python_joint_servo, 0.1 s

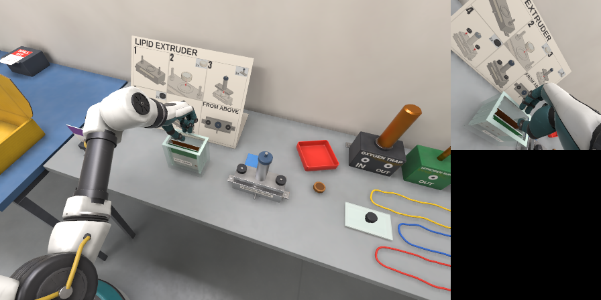R joints 14 41 92 12 -70 20, 496 -549 151, 0 -28 -96, 93 -36 11, 16, tips 15 31 124, 24 63 126, 6 62 125, -10 40 65, -21 39 59. Torso joints 392. Base. Camera 42 -643 637, 63 -4 -78, -3 -100 2
arm.servo_j([0.249, 0.715, 1.603, 0.211, -1.213, 0.343])
arm.gripper.move(0.016)
arm.move_thumb(0.015, 0.031, 0.124)
arm.move_index(0.024, 0.063, 0.126)
arm.move_middle(0.006, 0.062, 0.125)
arm.move_ring(-0.010, 0.040, 0.065)
arm.move_little(-0.021, 0.039, 0.059)
torso.move(0.392)
base.move(0.000, 0.000, 0.000)

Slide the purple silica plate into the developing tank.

arm.servo_j([0.259, 0.704, 1.625, 0.224, -1.238, 0.350])
arm.move_thumb(0.014, 0.032, 0.124)
arm.move_ring(-0.010, 0.040, 0.066)
arm.move_little(-0.021, 0.039, 0.060)
